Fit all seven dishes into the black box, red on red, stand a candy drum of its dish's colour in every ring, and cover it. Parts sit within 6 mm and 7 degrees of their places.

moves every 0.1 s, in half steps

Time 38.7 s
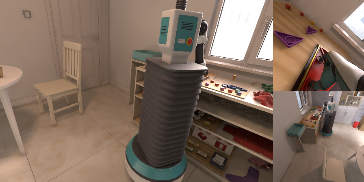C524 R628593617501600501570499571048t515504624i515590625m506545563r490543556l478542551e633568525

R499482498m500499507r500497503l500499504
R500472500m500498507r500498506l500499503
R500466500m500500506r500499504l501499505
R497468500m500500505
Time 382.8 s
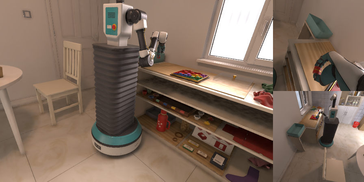C524 R563557615500600502514498599020t515528624i524563626m506564625r490543556l478542551e526556539

B493457486
B493460487
B494463488
B494467490
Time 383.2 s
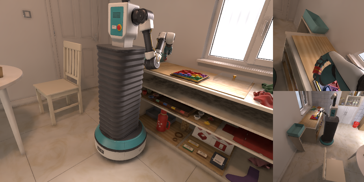C524 R575557600500600502517498598020t515528624i524563626m506564625r490543556l478542551e536557523

B495470491
B495474492
B496479493
B497483494
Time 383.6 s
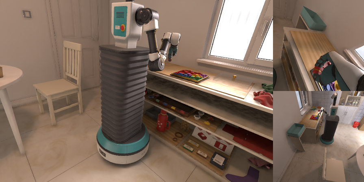C524 R584557588500600502520498598020t515528624i524563626m506564625r490543556l478542551e542557513

B498487496
B499492498
hold
hold
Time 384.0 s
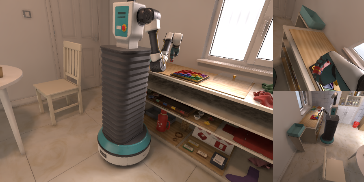C524 R587557583500600502521498598020t515528624i524563626m506564625r490543556l478542551e544557510

hold
hold
hold
hold
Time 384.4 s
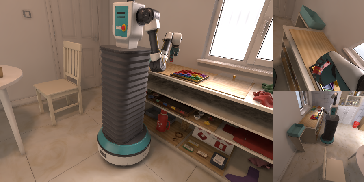C524 R587557584500600502521498598020t515528624i524563626m506564625r490543556l478542551e545556510

hold
hold
hold
hold
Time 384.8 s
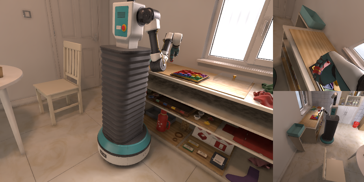C524 R587557584500600502521498598020t515528624i524563626m506564625r490543556l478542551e545556510

hold
R515496496500504500500
R536498487500508500500
R564502474500514500500
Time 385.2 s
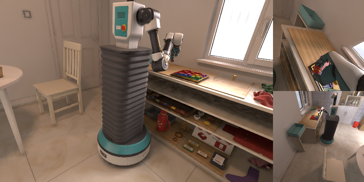C524 R590557583501600502523498597020t515528624i524563626m506564625r490543556l478542551e550554504

R579508467500518500500
R571524471500516500500
R552540479500512500500
R527544491
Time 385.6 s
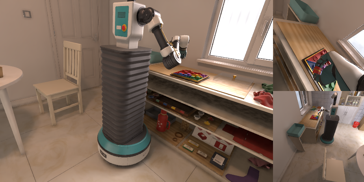C524 R604562577500600501533499595020t515528624i524563626m506564625r490543556l478542551e562541487

R512536498502504499500
R501522502
R498510501
hold
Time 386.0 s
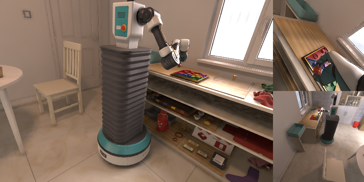C524 R605567576500600502534498594020t515528624i524563626m506564625r490543556l478542551e560542486

hold
R500498503
hold
hold
B501501504
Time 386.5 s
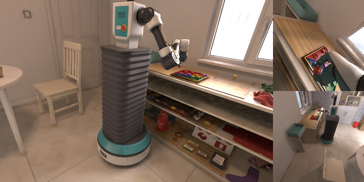C524 R605567576501600502534498594020t515528624i524563626m506564625r490543556l478542551e560542486

B504503515
B509506530
B513509545
B517511558
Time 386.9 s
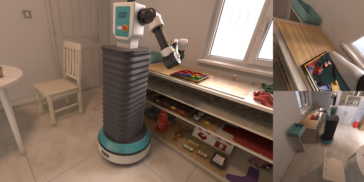C524 R603567592500600503525497597020t515528624i524563626m506564625r490543556l478542551e565543496

B519513567
B521514572
B521515573
B519514569
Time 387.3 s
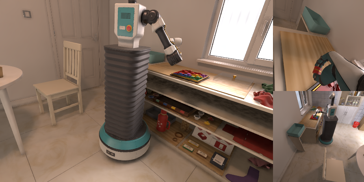C524 R593567626500600502504498600020t515528624i524563626m506564625r490543556l478542551e575543523

B517512561
B514510550
B510507536
B505504520
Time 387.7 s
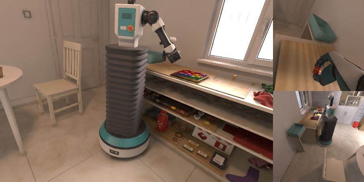C524 R583567646500600502491498600020t515528624i524563626m506564625r490543556l478542551e580542544

hold
hold
hold
hold
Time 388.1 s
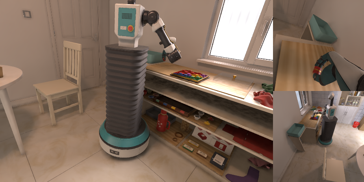C524 R583567645500600502490498600020t515528624i524563626m506564625r490543556l478542551e580542545

hold
hold
R519498505
R545498508
